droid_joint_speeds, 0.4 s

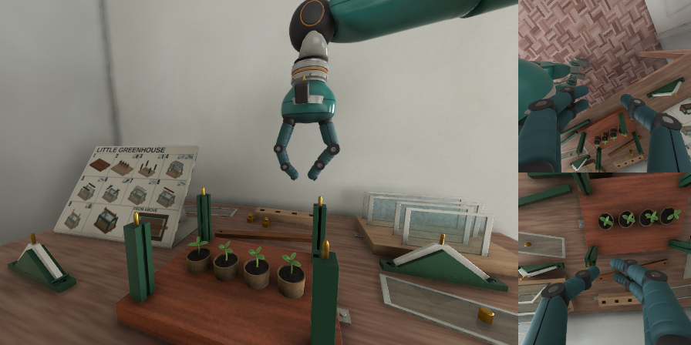R joints 110 72 -91 103 110 -83 2, 453 -227 207, 1 1 -100, 65 76 2, 16, tips 0 -16 145, 12 16 146, -12 20 147. L joints 115 89 -73 123 -57 100 77, 315 255 312, -1 0 -100, 97 26 0, 45, tips 0 32 146, 12 -31 147, -12 -31 147. Torso joints 482. Base. Head -22 8. Camera 194 -35 248, 92 -37 -14, -37 -93 0

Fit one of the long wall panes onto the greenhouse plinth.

[-0.04, 0.76, -0.20, 0.34, -0.11, 0.08, 0.71, 0.88, 0.000, -0.018, 0.007, 0.000, 0.010, 0.005, 0.000, -0.007, 0.005, 0.01, 0.01, 0.01, 0.00, 0.00, 0.01, 0.00, 0.64, 0.000, 0.000, 0.000, 0.000, 0.000, 0.000, 0.000, 0.000, 0.000, -0.002, 0.000, 0.000, 0.000, 0.00, 0.00]
